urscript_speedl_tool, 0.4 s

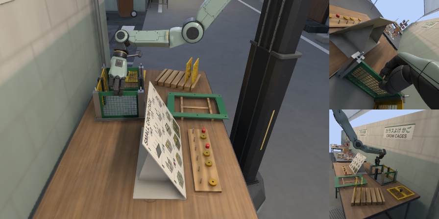R -214 571 1019, -20 98 -7, 7 -5 -100, 5, tips 19 43 148, 31 67 150, 7 67 150, -13 52 67. Base. Camera 737, 1 55 84, 100 -3 0

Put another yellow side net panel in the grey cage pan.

speedl(in_tool([0.005, -0.022, -0.108, 0.00, 0.01, 0.13]), a=5)
rq_move(184)
set_thumb([0.000, -0.028, 0.000])
set_index([-0.002, 0.034, 0.000])
set_middle([0.000, 0.031, 0.000])
set_ring([0.000, -0.010, 0.023])
set_base([0.000, 0.000, 0.000])
